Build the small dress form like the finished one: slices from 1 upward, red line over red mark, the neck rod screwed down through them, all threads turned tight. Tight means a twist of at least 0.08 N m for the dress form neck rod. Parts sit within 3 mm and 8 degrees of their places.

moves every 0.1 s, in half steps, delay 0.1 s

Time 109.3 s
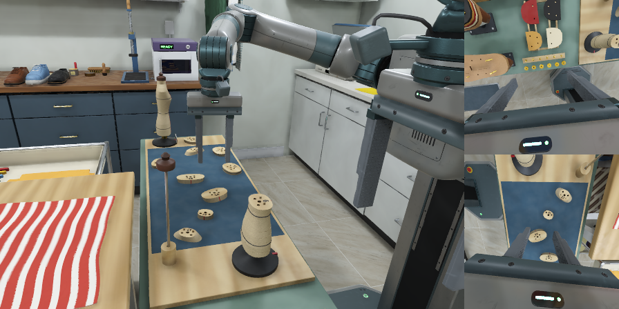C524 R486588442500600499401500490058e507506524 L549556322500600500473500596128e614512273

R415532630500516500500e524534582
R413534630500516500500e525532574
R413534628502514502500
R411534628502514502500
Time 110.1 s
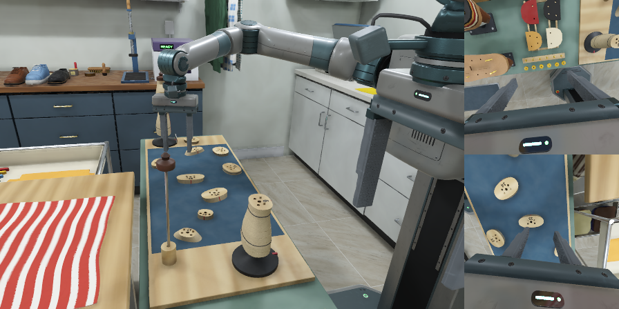C524 R455601485501600499400501507062e515517545 L549556322500600500473500596128e614513273

R408554616502510502500
R417560598502508502500
R435562574
R457554543e484534475
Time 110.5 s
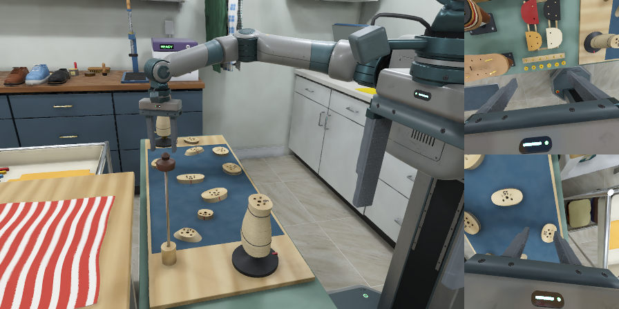C524 R442609502501600499401501512062e514523545 L548556322500600500473500596128e614512273

R477540518502502502500e488522477
R490524503e491510481
hold
R500500500500500502500
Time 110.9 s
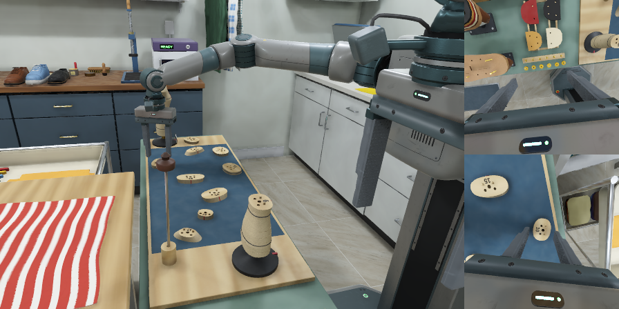C524 R438617506501600500401501513062e512527542 L549556322500600500473500596128e613513273

hold
hold
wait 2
R502498498
R502498496
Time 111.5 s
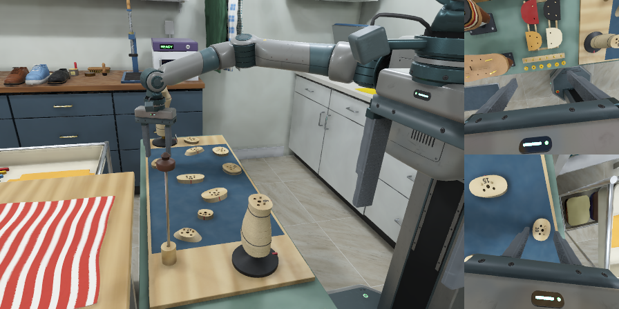C524 R437616506500600500401500513062e512527542 L549556322500600500473500596128e613513273

hold
R502498496
hold
hold
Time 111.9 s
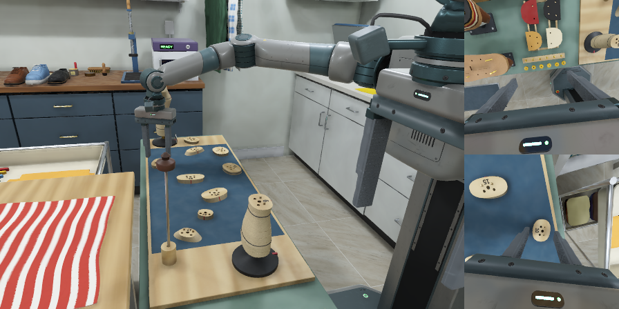C524 R437616505500600500401500513062e512527542 L549556322500600500473500596128e613513273

hold
R504510502
R504524502
R502534502
R502532500
